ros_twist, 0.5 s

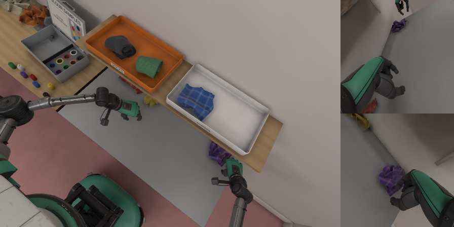R 634 -410 74, 8 3 -100, 92 38 8, 14, tips 15 26 125, 15 67 126, 6 43 74, -10 40 66, -21 39 60. L 545 95 105, 1 -3 -100, -57 82 -3, 25, tips 15 -19 124, 15 -74 125, 7 -44 75, -10 -40 66, -22 -39 59. Base. Camera 322 -179 978, 38 15 -91, 58 -81 11

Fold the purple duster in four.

right_twist: {linear: {x: 0.057, y: 0.005, z: -0.032}, angular: {x: -0.03, y: 0.11, z: -0.55}}
right_gripper: {position: 0.014}
right_thumb: {thumb_x: 0.000, thumb_y: 0.000, thumb_z: 0.000}
right_index: {index_x: 0.000, index_y: 0.000, index_z: 0.000}
right_middle: {middle_x: 0.000, middle_y: 0.000, middle_z: 0.000}
right_ring: {ring_x: 0.000, ring_y: 0.000, ring_z: 0.000}
right_little: {little_x: 0.000, little_y: 0.000, little_z: 0.000}
left_twist: {linear: {x: 0.000, y: 0.000, z: 0.000}, angular: {x: 0.00, y: 0.00, z: 0.00}}
left_gripper: {position: 0.025}
left_thumb: {thumb_x: 0.000, thumb_y: 0.000, thumb_z: 0.000}
left_index: {index_x: 0.000, index_y: 0.000, index_z: 0.000}
left_middle: {middle_x: 0.000, middle_y: 0.000, middle_z: 0.000}
left_ring: {ring_x: 0.000, ring_y: 0.000, ring_z: 0.000}
left_little: {little_x: 0.000, little_y: 0.000, little_z: 0.000}
cmd_vel: {linear: {x: 0.000, y: 0.000}, angular: {z: 0.000}}
